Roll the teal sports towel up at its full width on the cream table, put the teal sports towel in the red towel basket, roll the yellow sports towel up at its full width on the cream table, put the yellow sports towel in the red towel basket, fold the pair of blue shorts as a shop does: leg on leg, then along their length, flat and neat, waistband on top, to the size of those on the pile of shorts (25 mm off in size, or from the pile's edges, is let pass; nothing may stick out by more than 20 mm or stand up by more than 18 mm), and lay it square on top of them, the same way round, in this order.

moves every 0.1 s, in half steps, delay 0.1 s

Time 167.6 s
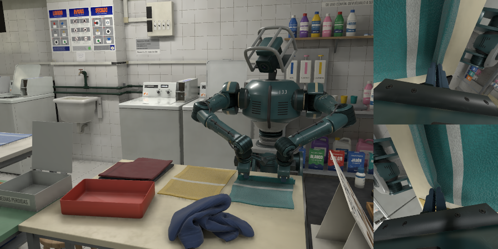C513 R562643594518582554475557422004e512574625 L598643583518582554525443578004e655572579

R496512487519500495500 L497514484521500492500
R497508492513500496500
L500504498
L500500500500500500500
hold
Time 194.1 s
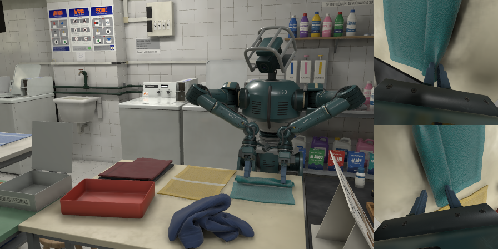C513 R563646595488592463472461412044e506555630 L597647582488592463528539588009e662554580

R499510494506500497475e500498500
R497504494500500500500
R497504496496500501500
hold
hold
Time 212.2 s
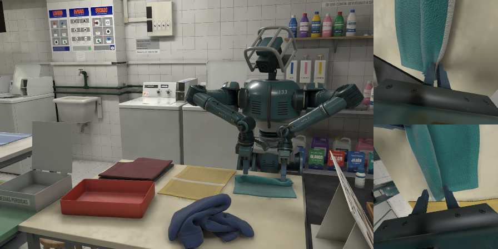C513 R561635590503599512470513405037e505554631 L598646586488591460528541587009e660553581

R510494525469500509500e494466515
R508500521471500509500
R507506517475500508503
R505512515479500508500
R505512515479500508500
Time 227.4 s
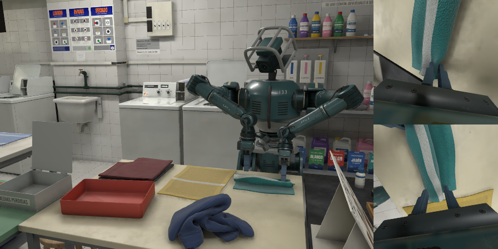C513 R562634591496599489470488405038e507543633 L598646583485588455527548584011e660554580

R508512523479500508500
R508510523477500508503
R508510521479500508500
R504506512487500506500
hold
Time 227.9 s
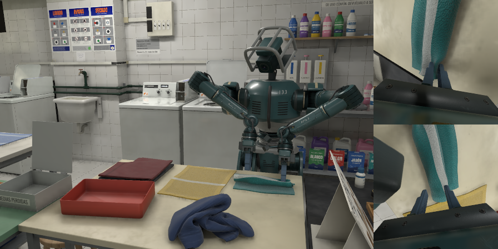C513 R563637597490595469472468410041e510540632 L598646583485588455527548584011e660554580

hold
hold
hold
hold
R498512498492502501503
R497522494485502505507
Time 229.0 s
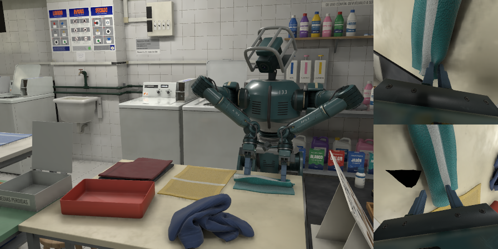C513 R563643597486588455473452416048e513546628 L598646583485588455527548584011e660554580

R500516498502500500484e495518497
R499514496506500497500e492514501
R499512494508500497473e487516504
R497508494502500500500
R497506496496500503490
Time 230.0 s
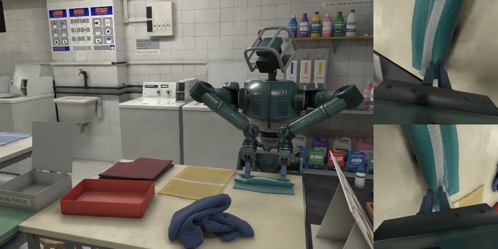C513 R563646595486588455473453416014e511551628 L598646583485588455527548584011e660554580

R498506500502500500493
R498506500502500500493
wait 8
R500508500504500499500 L503506504506500497500
R500510502508500497500 L506508509509498494500
R505508517512500496500 L510506523511498494500
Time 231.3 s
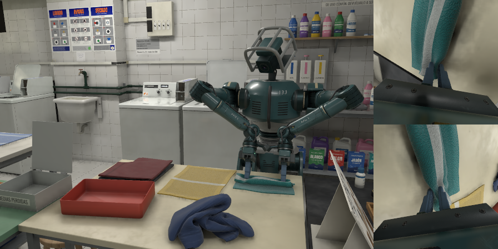C513 R563646595486589456473454416014e511551628 L598646584486589456527546584011e661554580

R510506535512500496500 L514506538512500496500
R514504548512500498500 L516504548512500496500
R514504546513500496500 L516502546513500496500
R509500529519500495500 L511500529519500493500
R504496512525500492500 L503496508525500492500
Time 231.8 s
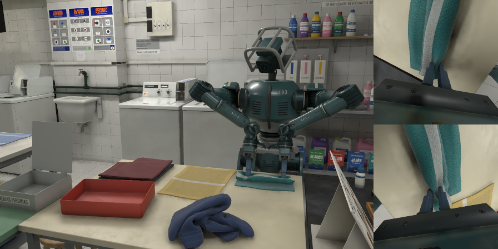C513 R565646604489593464472462412013e510551628 L601645593489593464528538588011e661553581

R500494500529500489500e490486512 L500494498529500491500
R499492496529500489500 L499492496527500491500
R499488496527500489500 L499490496527500491500
R499488496527500489500 L499488494527500491500
R499488496525500492500 L499486494527500491500
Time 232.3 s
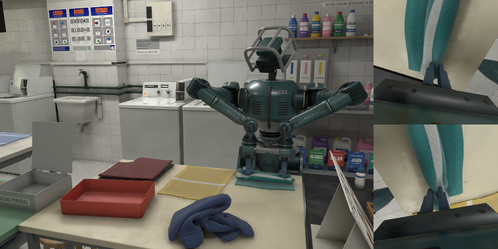C513 R565643603496599486469486406013e507548631 L601643592496599486530514594010e665550581

R499488494525500492500 L499488494525500492500
R496490490525500492500 L496490490525498492500e498506498
R494492487527500489500 L496494487525498492500e493510497
R493494485527498489500 L495494485527500491500
R495492485527498491500 L495494485527500491500
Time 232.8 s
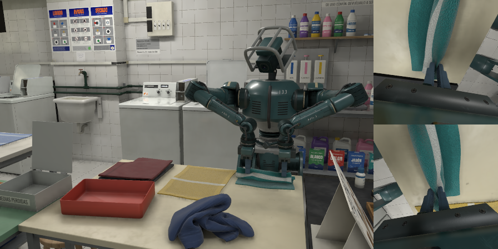C513 R564641601503599510469510405012e505551632 L600640590504599510530490595009e666552581

R495492485525500492500 L495494483525500492500
R495494483525500492500 L495494483525500492500
R493498483525500490500e514526486 L495498483525500492500
R493502481525500492500e521524482 L495502481523500492500
R492504479523500492500 L495504481523500492500
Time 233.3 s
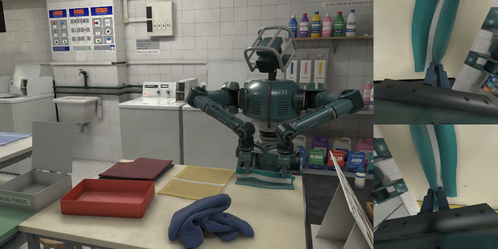C513 R563639596511593534472536411012e508559628 L598639585512593534529464589008e661560580

R493506481523500492500 L494506479523500492500
R493506481523500492500 L492506479523500492500
R492506479523500494500 L494506479523500492500
R493512481525500492500 L495512481525498492500
R493518483527500491500 L497520482527500491500e446540507
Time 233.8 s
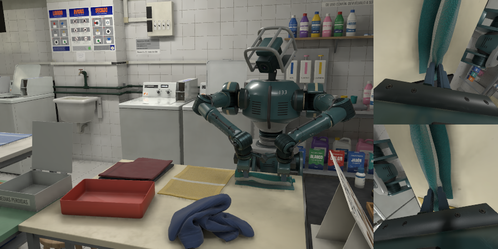C513 R561641590517583553475556421012e516569623 L597640579518583553525444579008e651569579

R493522483529500491500 L495524485529500489500
R493520485527500491500 L495520485527500489500
R496514490517500493500 L498514490517500495500
R497506496 L501508496
L502506500500500498500
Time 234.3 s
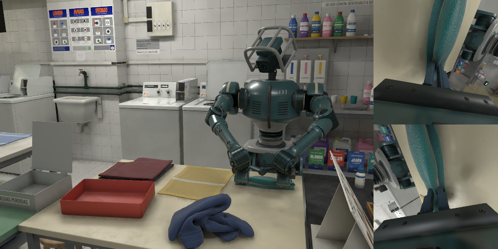C513 R560644587522570568479571433012e528580619 L595644576522570568522429567008e639578582

hold
hold
R495500493498500502510 L503502493498498500504
R494496489497500505500 L502498488496498501514
R493494485495500505500 L499496484492498501500
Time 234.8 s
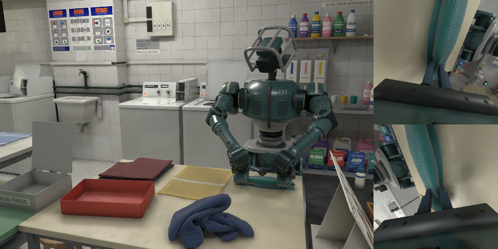C513 R560644587522570567479571433022e529580619 L595644576522570568521429567017e638579582

R493490483491500506503 L495492483490500502504
R493490481487500504500 L495490483487500504500
R493488481483500505503 L495490481483500505503
R493488483483500507500 L495488481481500507500
R495488483481500507507e480464503 L493486483481500507507
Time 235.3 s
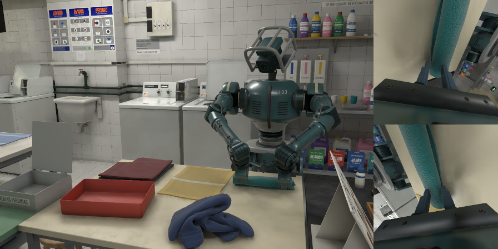C513 R558642583519578560476562426028e527576619 L594642571519578560523437574028e640575582

R496486490477500508500 L496486490477500508500
R500484498473500509507 L500486498473500509507
R501482504471500509500 L500482502471500509500e546448494
R502482502471500509508 L500480502471500509508
R500482502473500511500 L500482502471500509500
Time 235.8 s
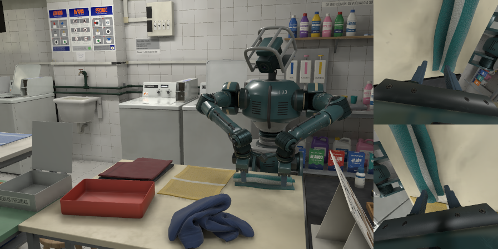C513 R558638581512591540472542414046e518565622 L594638570513591540527458587046e650565580

R503482504473500511511e475448520 L503484504471500509511
R504490512471500511500 L504490512471500509500
R507498519469502509514 L506496521469500509514
R508502525467500510500 L506502525467500510500
R508500525467500511515 L508502525467500511515
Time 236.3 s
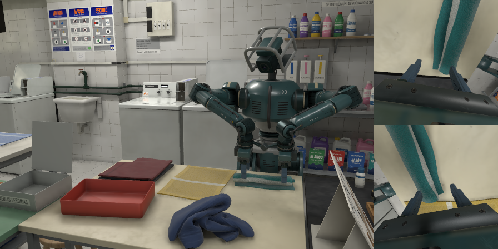C513 R559636584504599514469515406073e510553628 L595635573505599514530485594073e660554580

R509502527469500511500 L508502525469500511500e522462511
R510502525471500511500 L506500525471500509500e512462510
R507500515481500505500 L503498516483500505500e505476507
L501500506
L502502500500500500500
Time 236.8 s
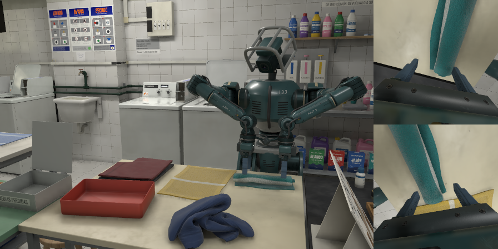C513 R561636590497600491469490405085e507544632 L596635578497600491530510595085e665546583

hold
hold
R504502512492500503490 L504502513492500503490
R508504523483500507480 L506504525483500505480
R511506533479500510500 L508502535477500508500
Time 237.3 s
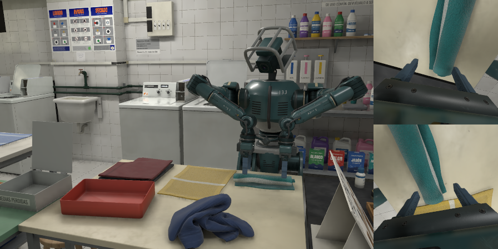C513 R561636591495599487469487406081e507544632 L597636580496599487530513595081e665545583

R511504531477500508479 L508502535477500508479
R509506529479500508500e520478497 L510504535479500508500
R509506527479500508493 L510506533479502506493
R505514519479500508500 L506512521479500506500
R501520508479500508497 L501522508479500506496
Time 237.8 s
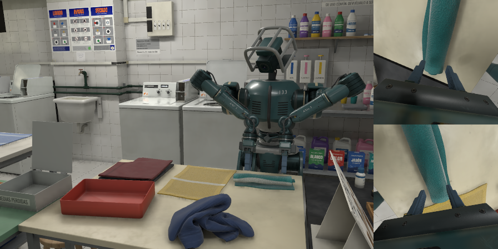C513 R564637599489594468471466410051e512538632 L600637589490594467529534589052e663542584

R500526502479500508500 L500526502481500507500
R500526500481500507500 L500524502481500507500
R500522500 L500520502
R498518500e493528493 L500520500
R498516500502500500500e483532497 L500518498502500498500e505526495
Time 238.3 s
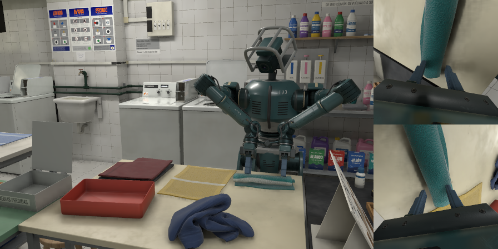C513 R564643599485588455473452416048e516543627 L600643589485588454526548584048e658548582

R500518498504500499484e486530498 L500516498504500497485e511530492
R499514496506500499500 L499514496506500499500
R497510494506500497473 L499510494506500499478
R497508494502500498500 L499508496502500500500
R498506498496500501490 L499506496496500501490
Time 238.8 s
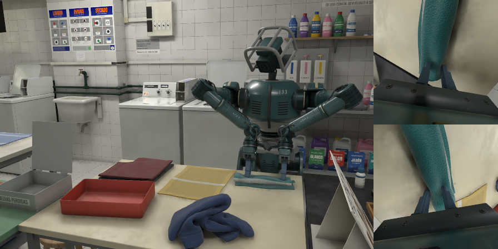C513 R564646598486590458473455415025e513549627 L599646588486589457527545585023e659553581

R500504500496500503490 L502504498496500501490
R500502500498500502490 L502502500498500500491
R498502500500500502495
R498502500
hold
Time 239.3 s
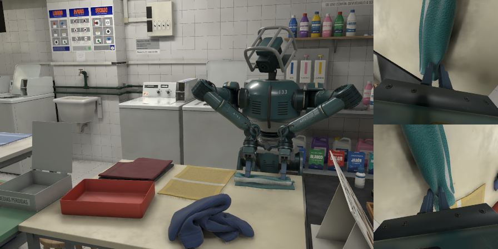C513 R564646598485588455473453416013e513549627 L599646588485588455527547584014e659553580

R500504500500500500494 L502504500502500498493
R500504500500500500494
R498504500502500500495 L502504500502498500494
R498504500502500500495 L502506500502498500494
R500504500502500500495 L504506499500500498494
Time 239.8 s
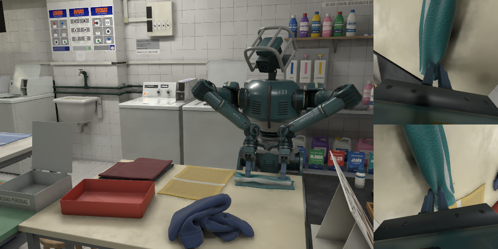C513 R564646598485588455473453416010e513549627 L599646588485588455526547584012e659553580

hold
hold
R501506504504500497500 L503508495508498497500
R501508508508500497500 L504508497512498496500e516510499
R505506519512500496500 L508506509512498496500e526518496
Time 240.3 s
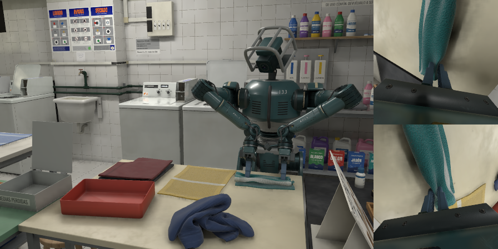C513 R564646598486589456473454416010e513549627 L599646588486589457527546585012e659553580

R509504531513500496500 L512506524511500494500e514520498
R512502538513500496500 L514504536511500494500e508508497
R510502537513500496500 L514502536513500494500e504500499
R506498523517500495500 L510500523519498493500e512490500
R501494508523500492500 L505496505525498492500e517484503
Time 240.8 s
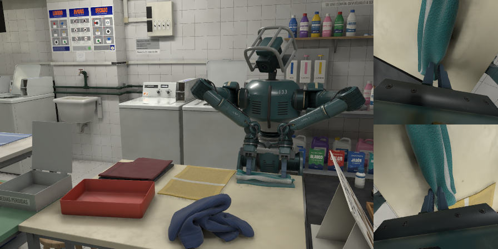C513 R566646605489593464472463412009e512548627 L601645594489593465528537588011e662556580

R498490498527500489500 L501492496527500491500
R497490494529500489500 L501490494527500491500
R499488494527500491500 L501490494527500491500
R499486494527500491500 L499488494527500491500
R499486496527500491500 L499486494527500491500
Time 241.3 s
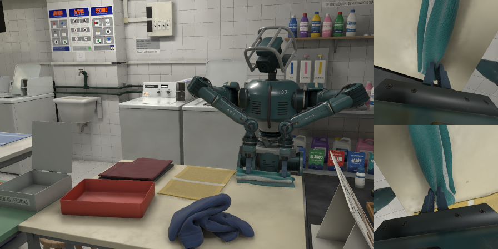C513 R566643605496599486470486406009e508546631 L601643593496599487530514594010e666552581

R497486494527500489500 L499486494527500489500
R496488488525500490500 L498490488527500489500
R493492483525500492500e499516496 L495494483527500491500
R493494481527500491500 L495494481525500492500
R493492481527500491500 L494494479525500492500
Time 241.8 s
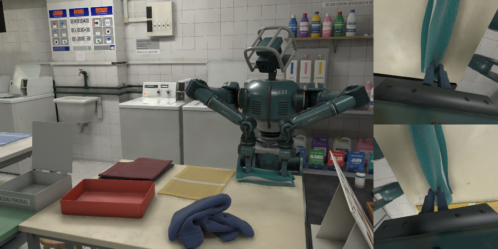C513 R565640602503599510470510405009e505549632 L600640590503599511530489595010e667554581

R493492481527500491500 L494492479525500492500
R493494481525500492500 L494494479527500491500
R492498479525500492500 L494498479525500492500e473516496
R490502477523500492500 L494504477523500492500
R490504475523500492500 L494506475523500492500
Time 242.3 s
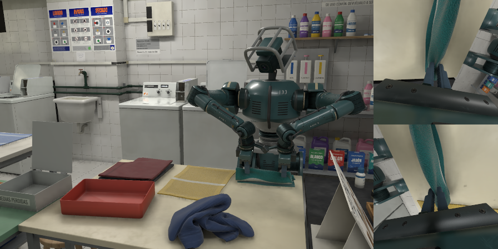C513 R563639596510594532471534410009e507557629 L598638585510594533529466589010e663560580

R490506475523500492500 L494506475523500492500
R490506475523500492500 L496506474523500490500
R490506475523500492500 L493508473521500490500
R490514477523500494500 L494516475523500490500
R490524479523500494500 L496524478525500490500
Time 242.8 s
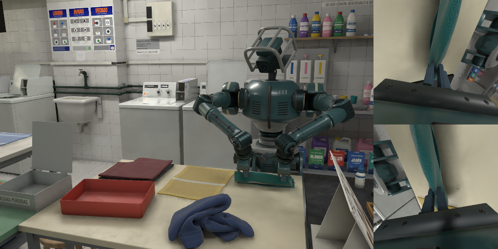C513 R561640590517584551474554420008e514566624 L596640578516584551526446580010e653567579

R490528479525498494500 L497528480525500490500
R491526481523498492500 L497526480521500492500
R494518489513500496500 L500518488513500494500
hold
R496504501500500502500 L504506499
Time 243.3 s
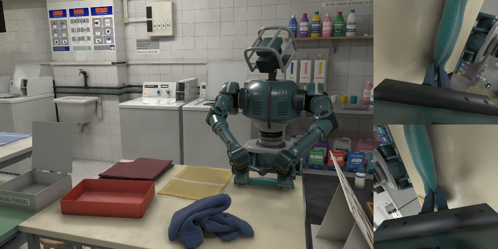C513 R560645585522573565478569431009e529580618 L595644574520572566522431569010e638580583

hold
hold
R495500495499498504510 L505506493496502499510
R492498491499498504513 L504504487494502499512
R493496485495498505500 L499502482492502499500
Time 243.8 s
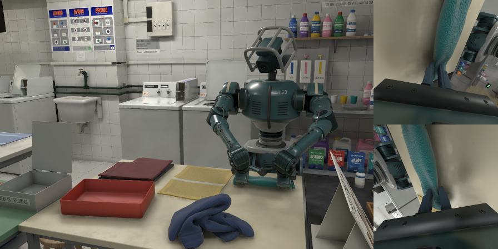C513 R559645585521573565478568431021e530580618 L595645573521573565522431569018e638580583

R493496481490500504503 L495496481490502502503
R492494479487500504500e497480496 L493494481486500502500
R493492481485500507503e486470502 L495492481483500505503
R495488481481500507500e480464499 L495490481481500505500
R495488483481500507508 L495488483481500505508
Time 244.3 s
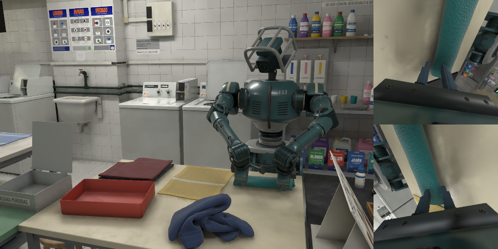C513 R558643580517580558475560424028e530577618 L594643569519580557524440576028e639577582

R496486490479500508500 L496484490479500508500e533456490
R500484498477500508507 L500482498475500508507
R500480502475500508500 L500480502475500508500
R503480504473500509507 L501482504475500508507
R503480504473500509500 L501482504475500508500
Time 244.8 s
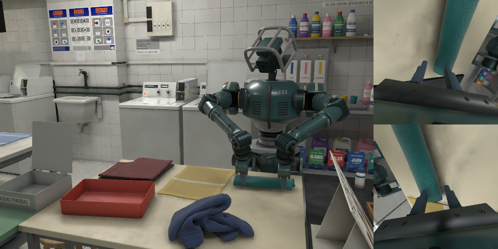C513 R557639579511591540472541413047e520565621 L593639567514591539528459587047e648566580

R503480506475500508513 L501480504475500508513
R504486512475500508500 L504486512475500508500
R507492519477500508518 L507492519475500508518
R508496525477502508500 L508496525475500508500
R508496525477500508519e483458521 L506494525475500508518e530464507
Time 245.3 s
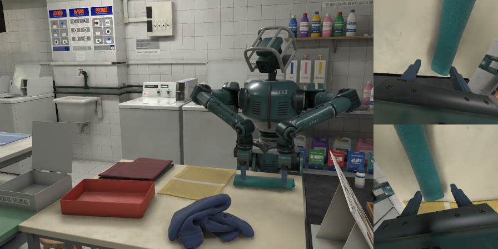C513 R558636582504598518470518406076e511554626 L594636570506598516530482594076e658557580

R508496525475500508500 L506494525477500508500e524464508
R508494523477500508500 L508494523479500508500
R507496515487500504500 L505498515487500504500
R503498506 L501498506
hold
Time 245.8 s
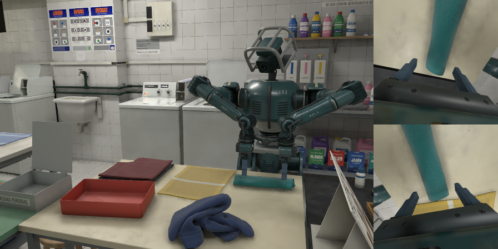C513 R560635587499600500469500405090e508545631 L596635576500600499530501595090e664550582

L500500500
R502500500500500500497 L502498498500500500490
R515500495 L510484486
R531500491 L517468471500500500484
R541500489 L522460464
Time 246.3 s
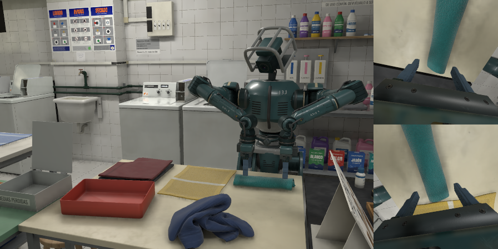C513 R562635587499600500469500405087e509545631 L597632574501600499530501595076e665549582

R543502489 L524460464502500502489
R543500489500500498500 L524460464
R539500490500500498497e532500483 L522462464502500500494
R529508493 L514470465
R519516495 L507480466500500500495
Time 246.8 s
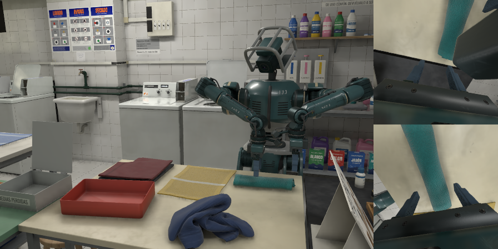C513 R573635584500600500469500405084e518547625 L603621563500600501530499595055e673546583

R516522497 L502484465
R513520496 L502484465500500500495
R514520498 L502484465e490494500
R514520498 L501486469
R510522496 L499492480
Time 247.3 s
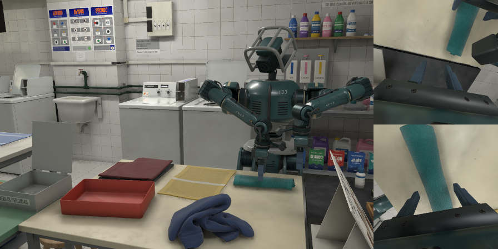C513 R577640583500600500469500405084e521550623 L604618555500600501530499595045e672546583

R504524497
R500526500 L500500500
R498526500
R498526500
R500524500
